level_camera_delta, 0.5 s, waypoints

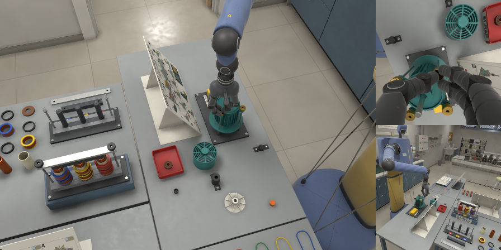R 136 1154 850, 1 100 0, -100 1 2, 0, tips 0 -11 176, 15 9 178, -15 9 178. Base. Camera 1357, 0 83 56, 100 0 0

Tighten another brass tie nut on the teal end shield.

R500499501501450500513t500493501i500508500m500508500 B500500500
